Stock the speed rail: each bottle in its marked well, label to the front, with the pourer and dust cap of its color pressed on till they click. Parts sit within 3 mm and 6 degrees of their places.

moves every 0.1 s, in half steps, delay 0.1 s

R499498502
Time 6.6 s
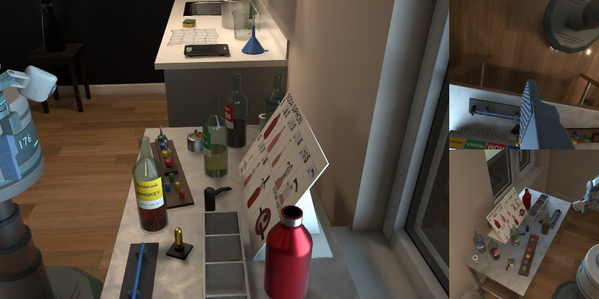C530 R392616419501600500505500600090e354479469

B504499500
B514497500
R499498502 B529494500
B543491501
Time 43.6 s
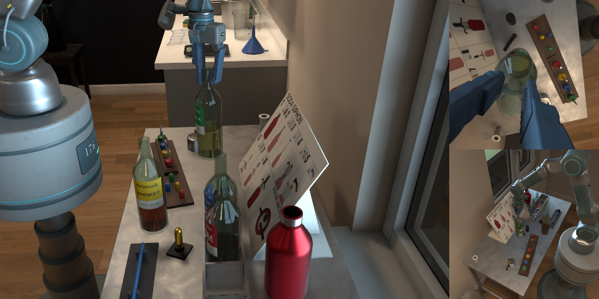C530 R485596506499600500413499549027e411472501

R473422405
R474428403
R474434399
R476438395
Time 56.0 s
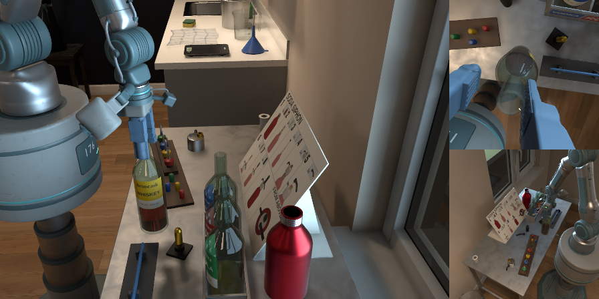C530 R451624453500600500489500401055e412475476

R498498503500500500460
R499498502500500500460
R499498502500500500460
R499498502500500500471
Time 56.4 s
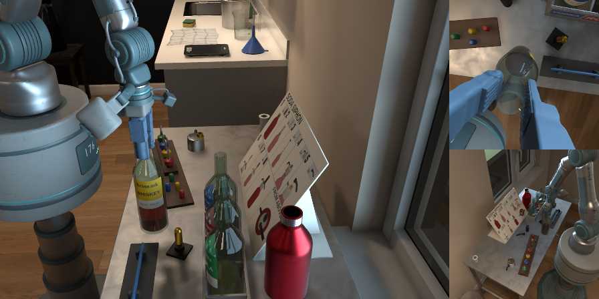C530 R452624453500600500489500401027e413475476

hold
hold
hold
R498486503
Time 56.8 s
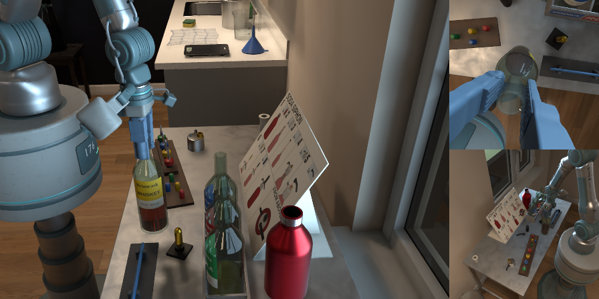C530 R452624454500600500489500401027e413475476

R499472502500498500500
R500448500501488498500
R501428498501474498500
R502414497499462497500
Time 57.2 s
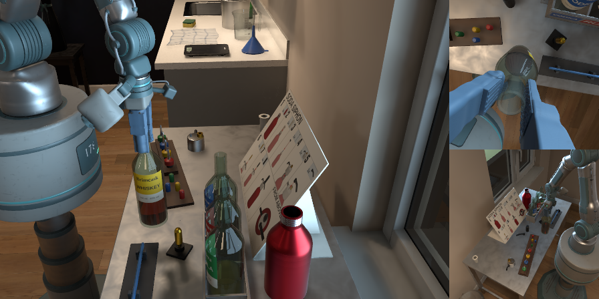C530 R452617453499600501495501400027e409473478

R504414493498452499500
R507420492499448497500
R506428490501446498500
R507430488499446497500
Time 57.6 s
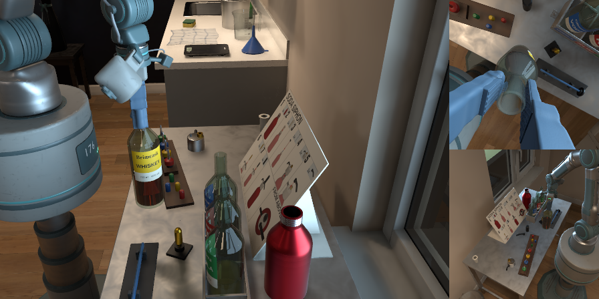C530 R453601452499600501530501405027e397468484

R506430485499446497500
R507432484501448498500
R507432481501448498500
R506434478501446498500
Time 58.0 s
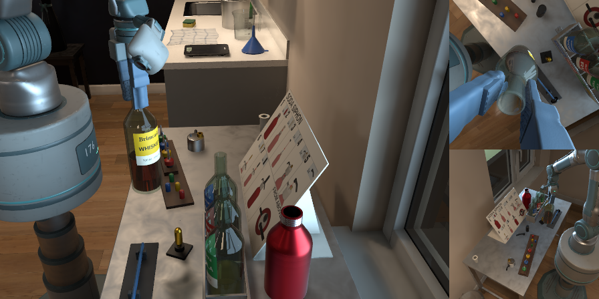C530 R455588448499600501565502424027e390466487

R504434477499446497500
R505438475501446498500
R507438472501446498500
R507440469501446498500
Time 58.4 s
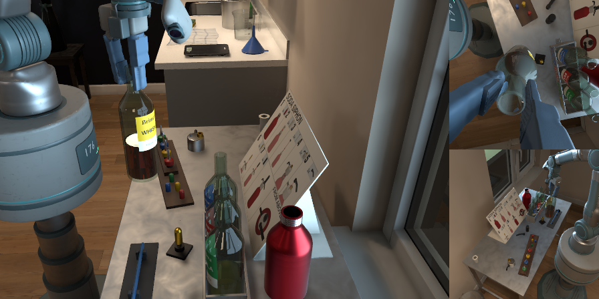C530 R456575443499600501589501455027e387465489

R508442467499446497500
R506444466501446498500
R508446463500446500500
R508450458500448500500
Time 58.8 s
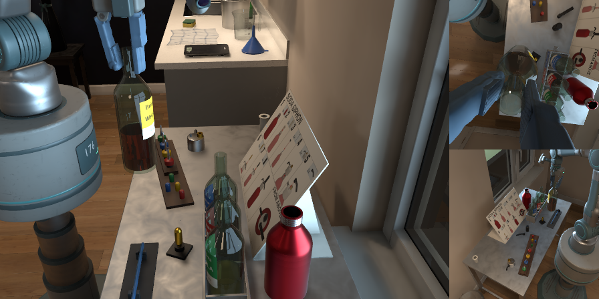C530 R458564436499600501600501494027e386465488

R509454457501448498500
R509456457501446498500
R510460455500446500500
R512464452500446500500
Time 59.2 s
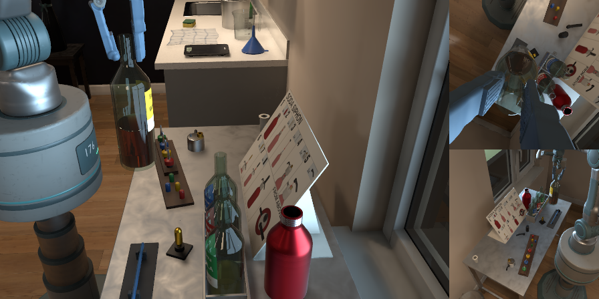C530 R460556426500600501595500532027e389466484

R514468450500446500500
R516472446501446498500
R516478446500446500500
R517484447500446500500
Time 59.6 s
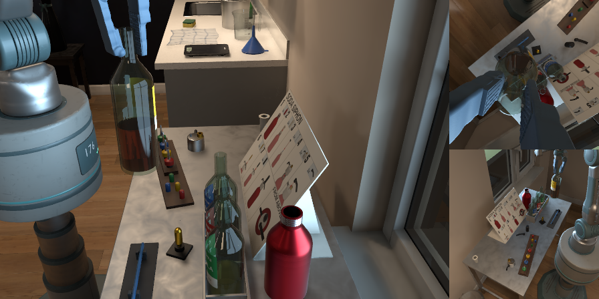C530 R464550415500600502575499567027e394468478

R520488447500446500500
R522492448501446498500
R523498446500446500500
R523504446498446499500
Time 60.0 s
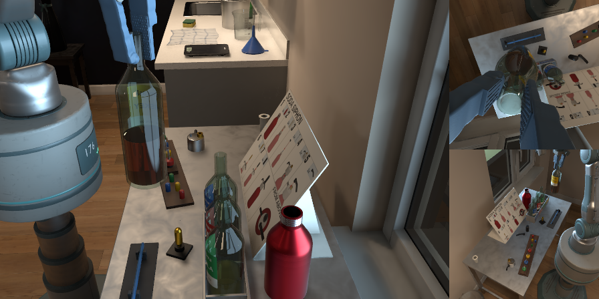C530 R468549403500600502543498590027e401473469

R523508449498446499500
R524512452500446500500
R526516453500446500500
R527520451500446500500
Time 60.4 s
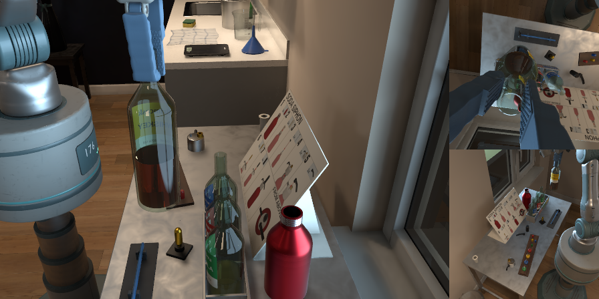C530 R474553391500600502504498600027e408478460

R528524454500448500500
R526528457500448500500
R527532462498446499500
R526534464498446499500
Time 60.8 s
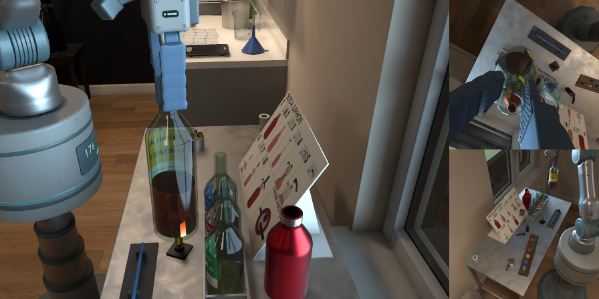C530 R480560381500600502466498594027e415487451

R528538468500446500500
R528544472500446500500
R528548477500446500500
R525548482498446499500
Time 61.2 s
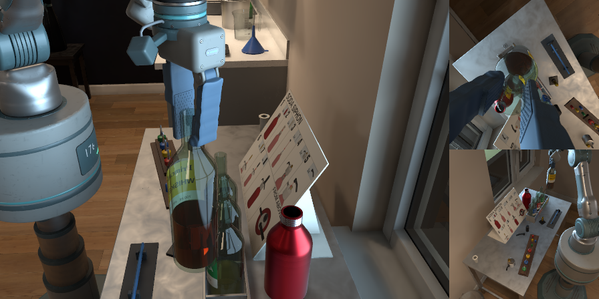C530 R487570374500600502432498573027e422496444

R523548488501446498500
R523552493501446498500
R521554496500448500500
R521562501498450499500
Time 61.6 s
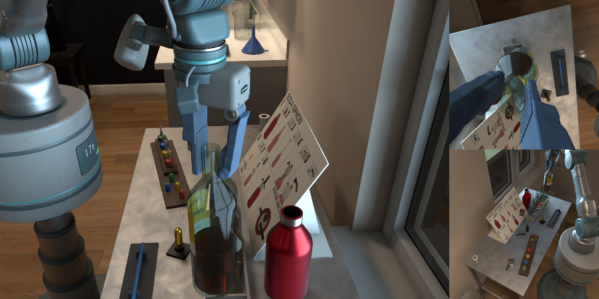C530 R492582371500600503409499541027e427505439

R520564505500454500500
R514560508500466500500
R507550504500478500500
R500532504
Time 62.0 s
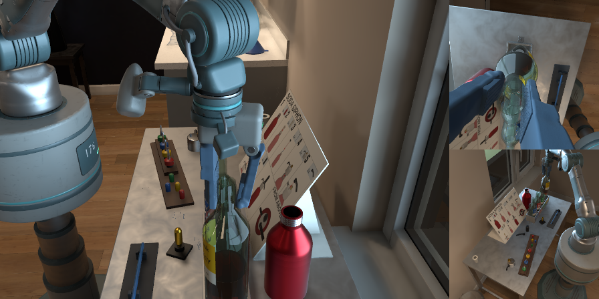C530 R496596371499600502401499513027e431511437

R497516505
R498502503
R498496503
hold
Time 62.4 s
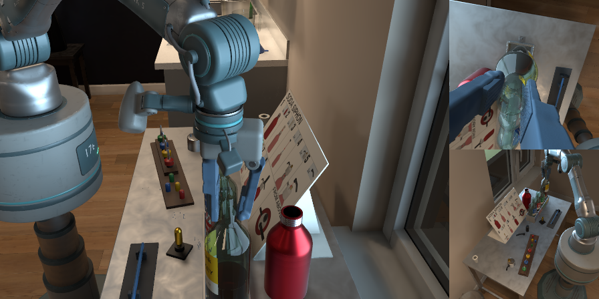C530 R497601371499600502401499510027e432513436

hold
hold
R497498505499500497500
R495504509
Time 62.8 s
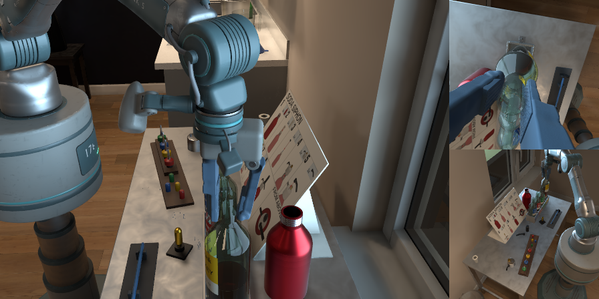C530 R497601371499600502401499510027e432513436

R495506509
R496508507
R498512503
R496516502
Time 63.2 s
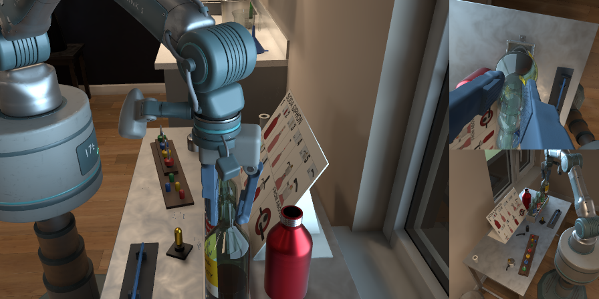C530 R496604372500600502401500510027e432512437

R496524502
R496536502
R498544503
R498542503
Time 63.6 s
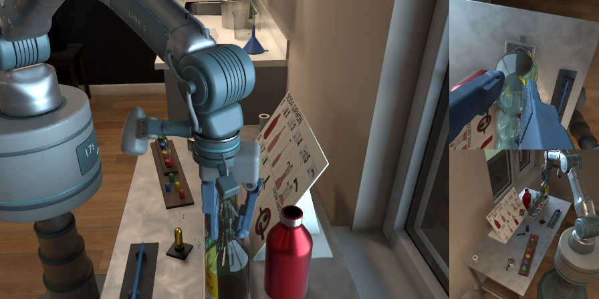C530 R496612372500600502401500510027e433515436

R496536502
R496528502
R496516502
R498506503
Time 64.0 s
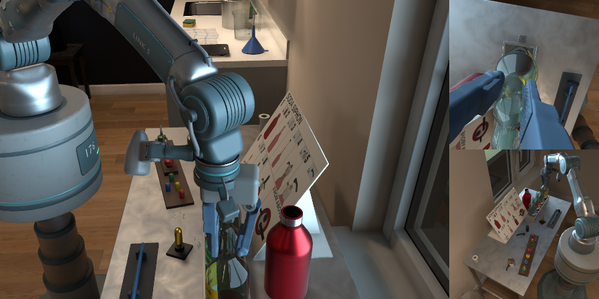C530 R496621372500600502401500510027e434518434

R498498503
hold
hold
hold
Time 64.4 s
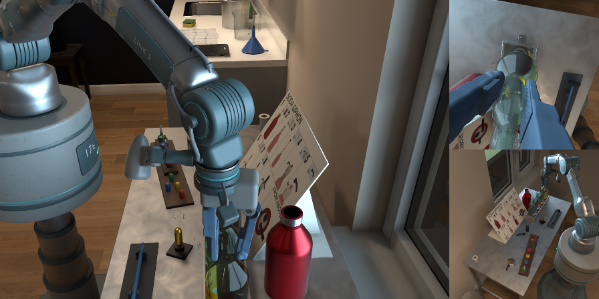C530 R496622372500600502401500510027e435519434

hold
hold
R498492503
R498496503
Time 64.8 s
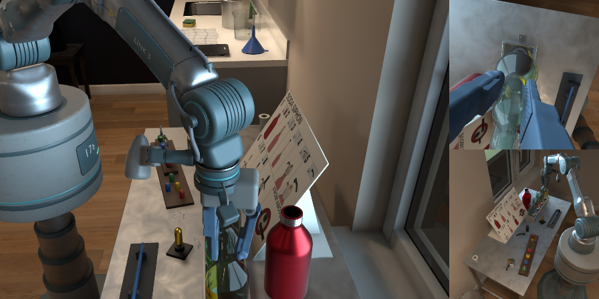C530 R496622372500600502401500510027e435519434

R498498503
R499498502
R499494502501500498506
hold
